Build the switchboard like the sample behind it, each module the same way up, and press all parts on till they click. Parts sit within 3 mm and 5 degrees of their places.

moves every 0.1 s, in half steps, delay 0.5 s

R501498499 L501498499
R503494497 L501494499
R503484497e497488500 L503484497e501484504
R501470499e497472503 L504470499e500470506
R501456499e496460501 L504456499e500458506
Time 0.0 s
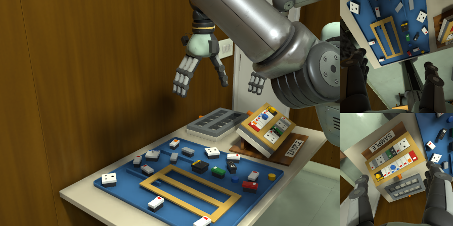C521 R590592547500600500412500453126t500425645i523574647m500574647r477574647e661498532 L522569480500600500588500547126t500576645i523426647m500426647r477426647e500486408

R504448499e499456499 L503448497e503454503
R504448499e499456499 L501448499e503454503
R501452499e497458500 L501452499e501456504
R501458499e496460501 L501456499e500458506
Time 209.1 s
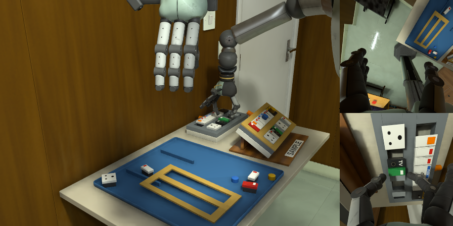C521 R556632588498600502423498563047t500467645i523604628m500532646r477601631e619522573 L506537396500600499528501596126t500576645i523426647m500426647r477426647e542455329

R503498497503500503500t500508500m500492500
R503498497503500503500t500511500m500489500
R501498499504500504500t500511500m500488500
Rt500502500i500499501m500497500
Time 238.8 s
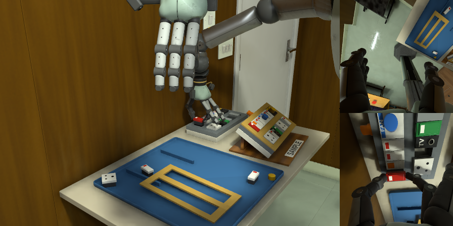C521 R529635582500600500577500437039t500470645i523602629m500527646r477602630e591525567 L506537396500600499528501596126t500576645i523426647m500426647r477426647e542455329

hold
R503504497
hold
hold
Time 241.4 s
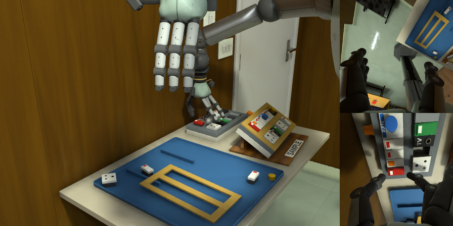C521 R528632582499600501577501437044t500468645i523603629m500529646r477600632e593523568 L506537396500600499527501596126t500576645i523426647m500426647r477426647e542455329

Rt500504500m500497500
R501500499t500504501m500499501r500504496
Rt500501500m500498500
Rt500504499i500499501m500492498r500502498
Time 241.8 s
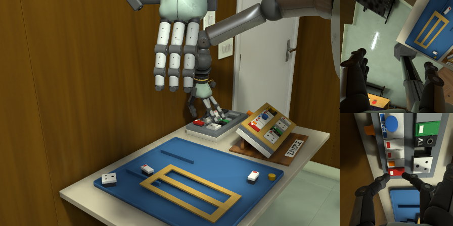C521 R529632582496600503577506437026t500476645i523603629m500520646r477599632e596523569 L506537396500600499528501596126t500576645i523426647m500426647r477426647e542455329

R501500499t500501500i500501499m500499500r500504496
R501508499m500502500
R503518497i500502498m500504501
R503524497
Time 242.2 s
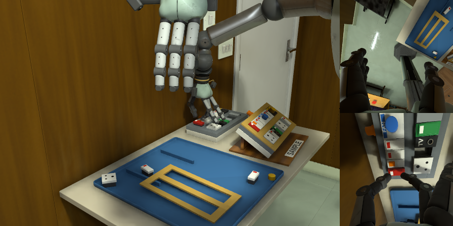C521 R529632582495600504577506437019t500480645i523601630m500517646r477598633e596523569 L506537396500600499528501596126t500576645i523426647m500426647r477426647e542455329

R500528497
R500528497
R500522497500498500500t500504499i500501499m500496500r500504496
Rt500507498i500498502m500492498r500501499
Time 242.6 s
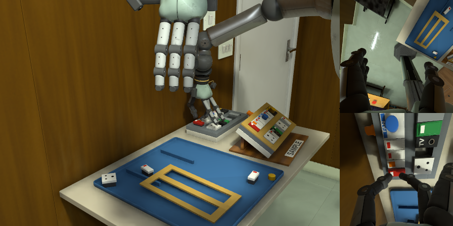C521 R529634582495600504577506437016t500482645i523601631m500515646r477597634e595524568 L506537396500600499528501596126t500576645i523426647m500426647r477426647e542455329

Rt500508497i500494505m500489497r500497502
Ri500493506m500490498r500495504
Rt500505499i500493505r500496503
R507512493i500495504m500498500
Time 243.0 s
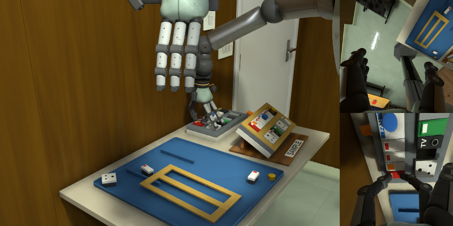C521 R529637582495600505577507437016t500481644i523601631m500515645r477597634e594525568 L507537395500600500528500596126t500576645i523426647m500426647r477426647e542455330

R506492495t500497502i500501500m500506503r500502498
R506470492497502497500t500486503i500507495m500520504r500506495
R504458469499516499500t500479502m500527504r500508494
R507460438499534499500t500480501m500523502r500510492
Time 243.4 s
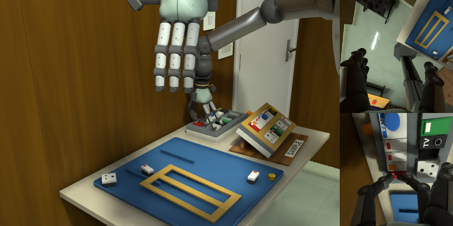C521 R528637583494600505577508437002t500486642i523594636m500506642r477591638e594526568 L506537396500600499528500596126t500576645i523426647m500426647r477426647e542455330

R515472411499546499500i500504497
R520480393497554497500t500493500i500504497
R524488389497554497500i500504496r500502498e496500498
R527494389499552499500i500504496
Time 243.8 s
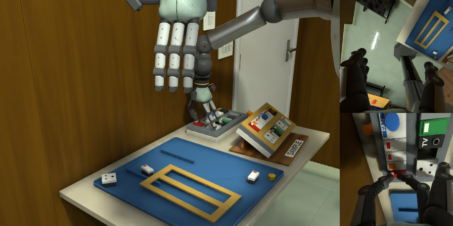C521 R528634581495600504576507435019t500480644i523595636m500516645r477594636e596523569 L506537396500600499527501596126t500576645i523426647m500426647r477426647e542455329

R531498391497550500500
R536500392496548498500
R540500394497546500500r500503497
R544502392497546500500
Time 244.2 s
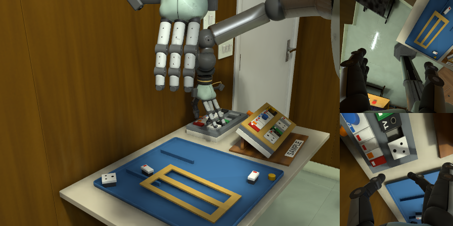C521 R532628561498600504548505412052t500464645i523599632m500534646r477601631e598523569 L506537396500600499527501596126t500576645i523426647m500426647r477426647e542455329

R541502395497544500500e472518488
R543504397497540500500e462516483
R545506397497540500500e453510479
R547508398497540500500e441506473
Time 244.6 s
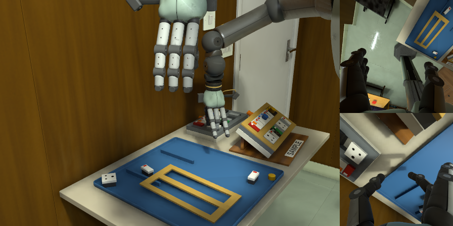C521 R539628537499600503513503401053t500464645i523599633m500535646r477601631e596526569 L506537396500600499528501596126t500576645i523426647m500426647r477426647e542455329

R550510398499538501500e432508465
R551512400499536501500e429518457
R544514412497532500500e432514454
R536518433497524500500e445512459
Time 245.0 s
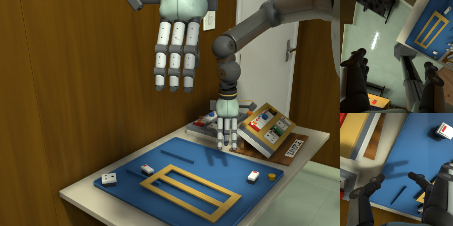C521 R549629514500600501480501402053t500464645i523599633m500535646r477601631e589529565 L506537396500600499528501596126t500576645i523426647m500426647r477426647e542455329

R525520457499516501500
R515520478500508500500
R506514492
R503506497
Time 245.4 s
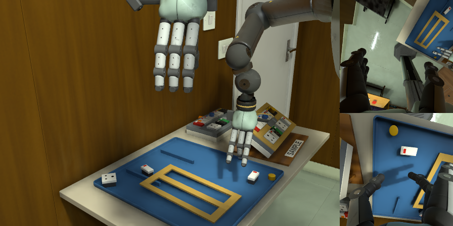C521 R560631492499600500454500411053t500464645i523599633m500535646r477601631e574532556 L506537395500600499528501596126t500576645i523426647m500426647r477426647e542455329

R503502500499500501500
hold
hold
hold
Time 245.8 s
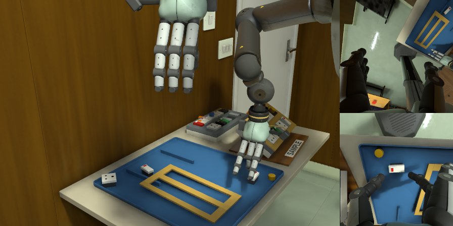C521 R564636483500600500445500416053t500464645i523599633m500535646r477601631e569536551 L506537395500600499528500596126t500576645i523426647m500426647r477426647e542455329

hold
hold
R501500501
hold
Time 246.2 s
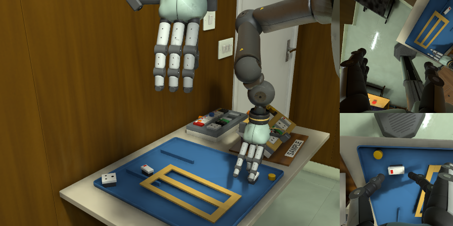C521 R564636483499600499445499416053t500464645i523599633m500535646r477601631e569536552 L506537395500600500528500596126t500576645i523426647m500426647r477426647e542455329

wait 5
R501512501500502500500
R501524501500504500500
R503530500
R501528499
R501522499
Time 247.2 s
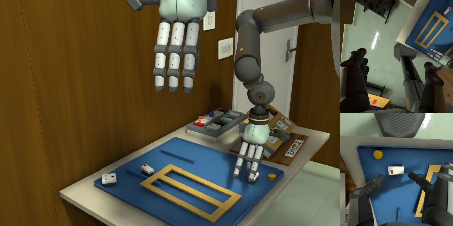C521 R564636484499600499445499416053t500464645i523599633m500535646r477601631e570536552 L506537395500600499528500596126t500576645i523426647m500426647r477426647e542455329

R501512499
hold
hold
hold
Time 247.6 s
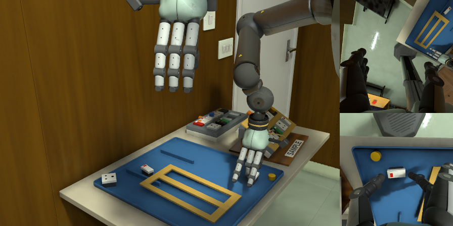C521 R564642484499600499444499417053t500464645i523599633m500535646r477601631e571540551 L506537395500600499528500596126t500576645i523426647m500426647r477426647e542455329

Rt500503500m500497500r500502498
Rt500505500m500495500
hold
Rt500505500m500495500
Rt500505500m500495500
Rt500501500m500499500
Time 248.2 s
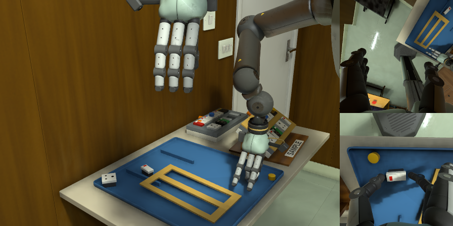C521 R564644484499600499444499417053t500464645i523599633m500535646r477601631e571541551 L506537395500600499528500596126t500576645i523426647m500426647r477426647e542455329

Rt500507498i500502498m500489497r500501499
Rt500514496i500499500m500478493r500498501
Rt500519494i500496503m500471490r500495504
Ri500495504m500473490r500494504
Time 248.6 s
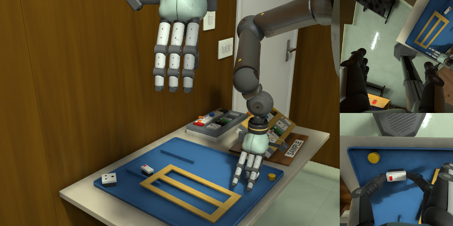C521 R564644484499600499444499417043t500469645i523599633m500529646r477600632e571541551 L506537395500600499528500596126t500576645i523426647m500426647r477426647e542455329

R503492500t500520494i500496503m500472490r500496503
R503478500r500497502
R501456499i500498501
R500432500
